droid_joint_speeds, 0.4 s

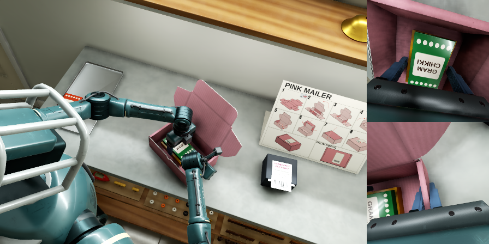R joints 48 26 -63 90 28 -76 -124, 562 -112 38, 50 0 -87, 1 -100 0, 10. L joints 63 6 -70 60 58 -90 -41, 539 30 42, 0 1 -100, 100 0 0, 91. Torso joints 422. Base. Camera 70 -401 1186, 41 37 -84, 75 -66 7

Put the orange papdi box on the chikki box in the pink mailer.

[0.00, 0.00, 0.00, 0.00, 0.00, 0.00, 0.00, 0.92, 0.10, 0.06, 0.08, 0.19, 0.06, -0.20, 0.08, 0.17, 0.000, 0.000, 0.000, 0.000]
